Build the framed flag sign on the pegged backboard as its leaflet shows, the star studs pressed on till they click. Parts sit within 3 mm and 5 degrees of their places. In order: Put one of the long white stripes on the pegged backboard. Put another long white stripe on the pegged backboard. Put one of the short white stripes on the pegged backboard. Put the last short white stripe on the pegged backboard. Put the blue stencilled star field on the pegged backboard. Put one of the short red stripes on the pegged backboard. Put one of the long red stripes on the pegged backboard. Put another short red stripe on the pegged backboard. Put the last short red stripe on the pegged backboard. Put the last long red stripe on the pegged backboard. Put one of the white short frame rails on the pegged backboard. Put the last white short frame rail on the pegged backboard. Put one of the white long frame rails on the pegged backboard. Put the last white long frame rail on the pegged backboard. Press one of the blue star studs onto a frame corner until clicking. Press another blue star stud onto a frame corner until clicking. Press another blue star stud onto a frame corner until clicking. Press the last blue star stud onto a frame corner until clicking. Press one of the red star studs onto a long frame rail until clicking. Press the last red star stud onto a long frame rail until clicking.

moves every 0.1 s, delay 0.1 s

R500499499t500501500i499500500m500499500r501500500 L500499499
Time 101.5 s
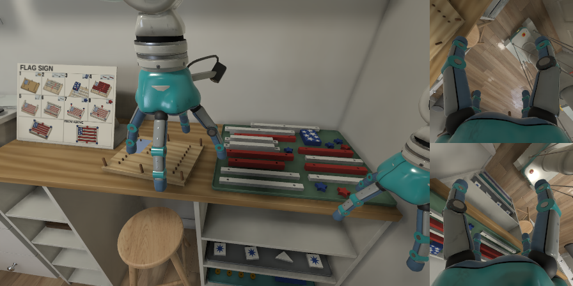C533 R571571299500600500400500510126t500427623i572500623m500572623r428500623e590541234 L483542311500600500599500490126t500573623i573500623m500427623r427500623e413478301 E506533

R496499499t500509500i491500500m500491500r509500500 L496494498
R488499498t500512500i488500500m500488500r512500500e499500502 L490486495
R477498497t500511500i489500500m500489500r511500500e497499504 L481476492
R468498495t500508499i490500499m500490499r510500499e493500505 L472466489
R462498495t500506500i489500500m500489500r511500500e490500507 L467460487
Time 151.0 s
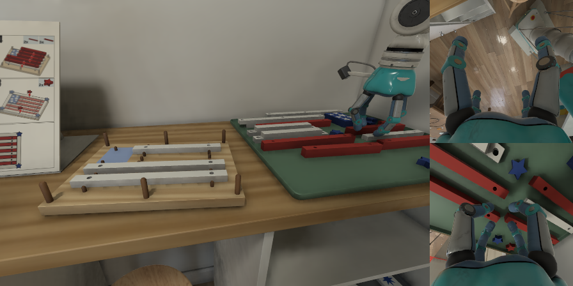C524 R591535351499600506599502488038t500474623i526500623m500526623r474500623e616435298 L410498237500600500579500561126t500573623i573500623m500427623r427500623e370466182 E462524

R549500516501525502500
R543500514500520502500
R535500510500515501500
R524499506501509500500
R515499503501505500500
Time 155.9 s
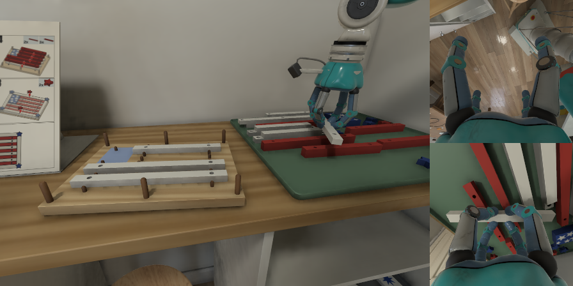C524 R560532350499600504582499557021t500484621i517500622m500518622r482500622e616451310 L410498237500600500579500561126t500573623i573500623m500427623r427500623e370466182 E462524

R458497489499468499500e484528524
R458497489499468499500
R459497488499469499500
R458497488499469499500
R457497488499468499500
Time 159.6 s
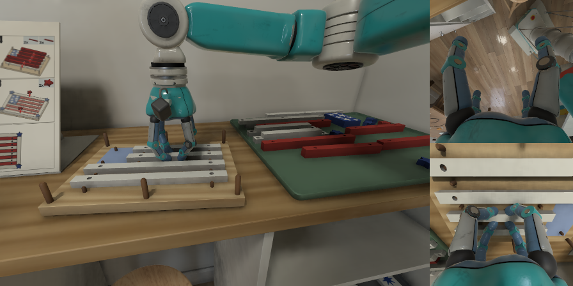C524 R481541330500600498424501565021t500483621i517500622m500518622r482500622e553491337 L410498237500600500579500561126t500573623i573500623m500427623r427500623e370466182 E462524

Rt500498500i502500500m500502500r498500500
Rt500497500i503500500m500503500r497500500
Ri503500500m500503500
Rr498500500
hold
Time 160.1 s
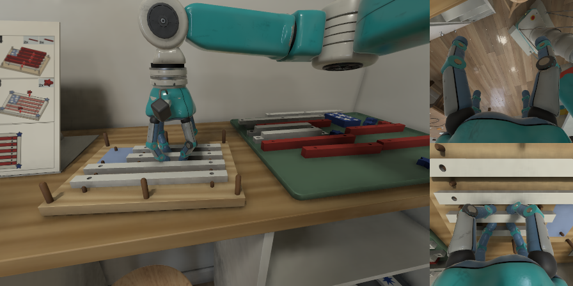C524 R481541330500600498424501565030t500479622i521500622m500522622r478500622e553491337 L410498237500600500579500561126t500573623i573500623m500427623r427500623e370466182 E462524

R501497500
R501488500
R503479501500498500500e502486503
R514474507501495500500t500499500i501500500m500501500r499500500
R527475514501492500500t500494501i505500501m500505501r495500501
R539483520500488500500t500485501i514500501m500513500r486500500
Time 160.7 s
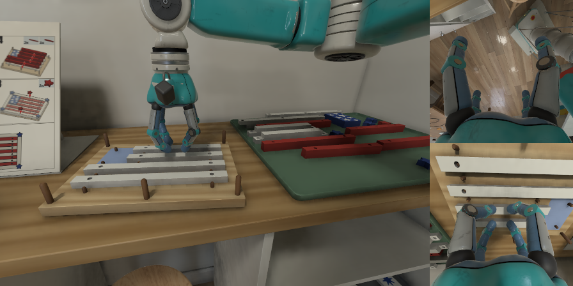C524 R485533332500600499421501561031t500479622i522500622m500523622r477500622e559484339 L410498237500600500579500561126t500573623i573500623m500427623r427500623e370466182 E462524

R546491524500485500500t500478501i522500501m500521500r479500500
R549497526500484500500t500473500i527500500m500527500r473500500
R550500526500482500500t500480500i521500500
R550501527501481500500
R550501527501480500500i506500500
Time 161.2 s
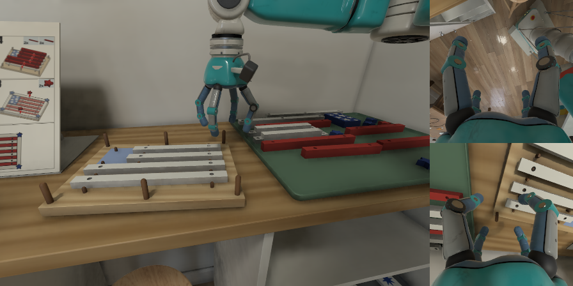C524 R507531344500600498408501538085t500450623i548500623m500548623r452500623e579480336 L410498237500600500579500561126t500573623i573500623m500427623r427500623e370466182 E462524

R549501527501478500500
R549501526500477500500
R549501526500477500500r499500500
R550501527501477500500
R549501527501477500500
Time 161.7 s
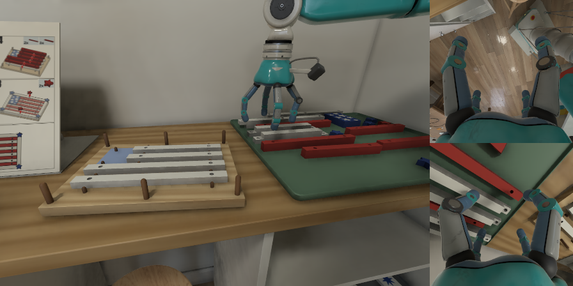C524 R537532361500600499400500494094t500446623i554500623m500553623r446500623e602471326 L410498237500600500579500561126t500573623i573500623m500427623r427500623e370466182 E462524

R549501526501477500500
R550502526501477500500
R550501526501477499500
R549501526501478499500
R549501526501479500500
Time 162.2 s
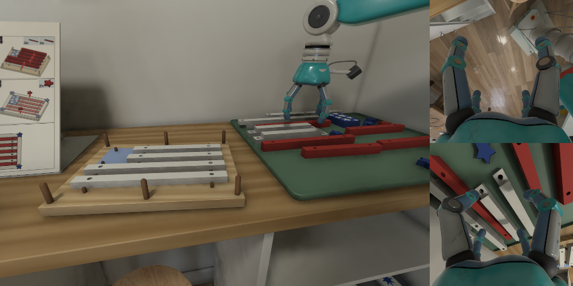C524 R564534375500600499411500453094t500446623i554500623m500553623r446500623e610466320 L410498237500600500579500561126t500573623i573500623m500427623r427500623e370466182 E462524

R549501526501480500500
R549501526501481499500e499502501
R549502526500482499500
R547501525500485499500
R541501522501488499500
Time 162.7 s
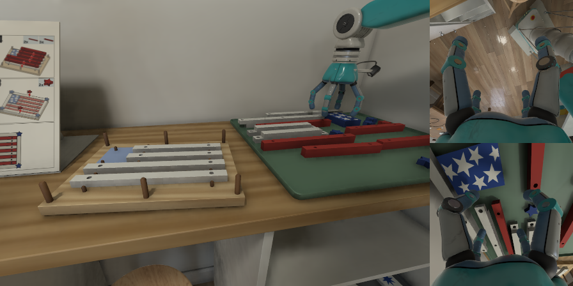C524 R588534388500600500431499428094t500446623i554500623m500553623r446500623e610467321 L410498237500600500579500561126t500573623i573500623m500427623r427500623e370466182 E462524

R534501518501491500500
R523500512500494500500
R514500506500497499500
R507499502
hold
